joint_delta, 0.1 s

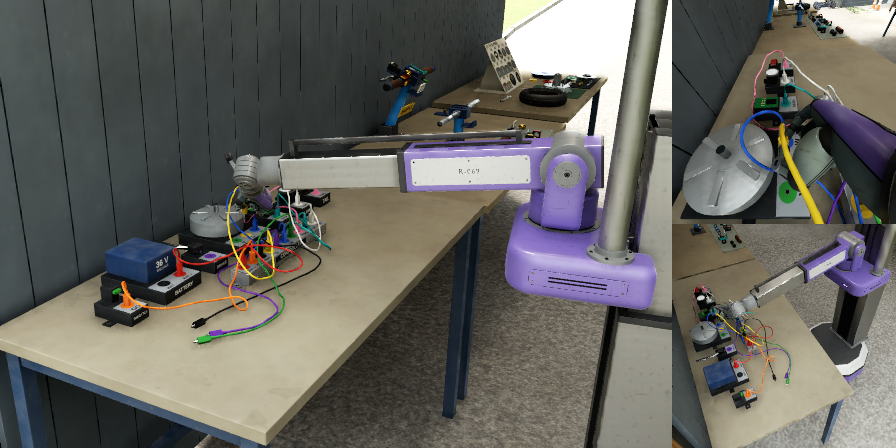R joints 1 82 274 -46 -71 144, 880 -159 110, 61 -20 -77, -46 -88 -14, 0, tips 17 38 103, 19 61 106, 7 32 69, -8 29 63, -17 31 56. Torso joints 693. Base. Camera 87 1556 805, 27 -89 -37, -95 -30 1

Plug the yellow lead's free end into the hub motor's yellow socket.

R500478506495516516501t501509493i502489494m500500500r499500500l501500501
